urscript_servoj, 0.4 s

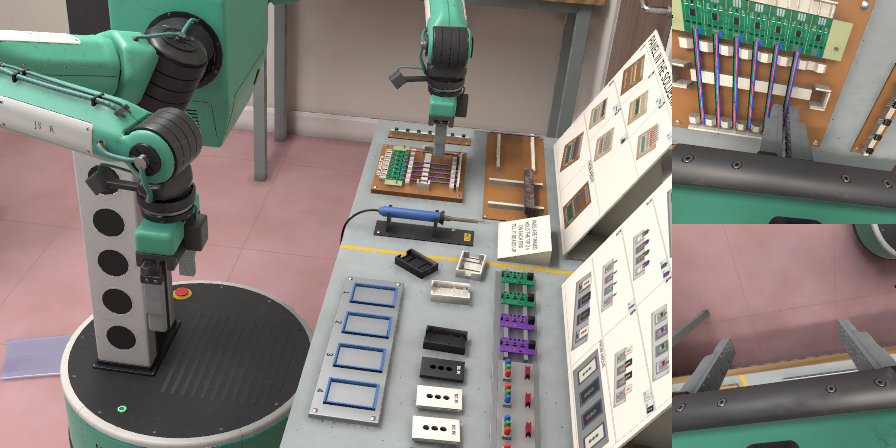R joints 65 131 -68 117 106 -85 -12, 208 -661 928, 0 0 -100, 0 100 0, 110. L joints 95 25 -100 109 -88 81 -97, 508 40 819, 1 0 -100, 0 100 0, 5. Torso joints 493. Base. Camera 542 -1581 1621, -12 85 -52, 99 16 3
servoj([1.1282, 2.2859, -1.1874, 2.0344, 1.8431, -1.4794, -0.2087]) # right
rq_move(0) # right
servoj([1.6614, 0.4398, -1.7396, 1.8952, -1.5435, 1.4193, -1.6971]) # left
rq_move(244) # left
set_torso([0.493])
set_base([0.000, 0.000, 0.0000])

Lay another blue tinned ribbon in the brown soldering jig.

servoj([1.6523, 0.4387, -1.7445, 1.8949, -1.5523, 1.4121, -1.6962]) # left
rq_move(241) # left
set_base([0.000, 0.000, -0.0003])
